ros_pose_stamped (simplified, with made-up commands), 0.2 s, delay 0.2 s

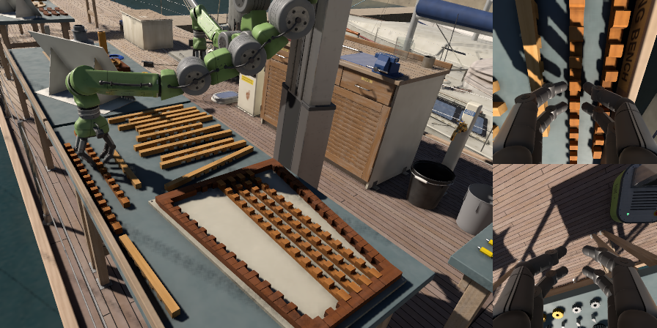R 215 -607 86, 0 0 -100, 0 100 0, 23, tips 18 -19 146, 18 19 146, -18 19 146, -18 -19 146. L 671 170 26, 0 0 -100, 94 34 0, 23, tips 18 19 147, 18 -20 146, -18 -19 147, -18 19 147. Base. Camera 523 1214 633, -27 -81 -52, -96 28 7
right_pose: {position: {x: 0.2145, y: -0.6069, z: 0.0857}, orientation: {x: 0.000, y: 1.000, z: 0.000, w: 0.000}}
right_gripper: {position: 0.0228}
right_thumb: {thumb_x: 0.0184, thumb_y: -0.0193, thumb_z: 0.1464}
right_index: {index_x: 0.0184, index_y: 0.0195, index_z: 0.1465}
right_middle: {middle_x: -0.0184, middle_y: 0.0195, middle_z: 0.1465}
right_ring: {ring_x: -0.0184, ring_y: -0.0195, ring_z: 0.1465}
left_pose: {position: {x: 0.6715, y: 0.1696, z: 0.0262}, orientation: {x: -0.572, y: -0.820, z: 0.000, w: 0.002}}
left_gripper: {position: 0.0229}
left_thumb: {thumb_x: 0.0182, thumb_y: 0.0193, thumb_z: 0.1468}
left_index: {index_x: 0.0184, index_y: -0.0196, index_z: 0.1464}
left_middle: {middle_x: -0.0184, middle_y: -0.0193, middle_z: 0.1466}
left_ring: {ring_x: -0.0184, ring_y: 0.0193, ring_z: 0.1468}
base: {forward: 0.0000, left: 0.0000, turn_left: 0.000}

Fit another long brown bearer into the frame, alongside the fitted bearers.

right_pose: {position: {x: 0.2145, y: -0.6076, z: 0.0852}, orientation: {x: 0.000, y: 1.000, z: 0.000, w: 0.000}}
right_gripper: {position: 0.0226}
right_thumb: {thumb_x: 0.0184, thumb_y: -0.0195, thumb_z: 0.1472}
right_index: {index_x: 0.0184, index_y: 0.0190, index_z: 0.1469}
right_middle: {middle_x: -0.0184, middle_y: 0.0190, middle_z: 0.1469}
right_ring: {ring_x: -0.0184, ring_y: -0.0190, ring_z: 0.1469}
left_pose: {position: {x: 0.6713, y: 0.1693, z: 0.0187}, orientation: {x: -0.572, y: -0.820, z: -0.001, w: 0.003}}
left_gripper: {position: 0.0007}
left_thumb: {thumb_x: 0.0182, thumb_y: 0.0146, thumb_z: 0.1469}
left_index: {index_x: 0.0184, index_y: -0.0120, index_z: 0.1465}
left_middle: {middle_x: -0.0184, middle_y: -0.0163, middle_z: 0.1459}
left_ring: {ring_x: -0.0184, ring_y: 0.0150, ring_z: 0.1470}
base: {forward: 0.0001, left: 0.0001, turn_left: 0.000}
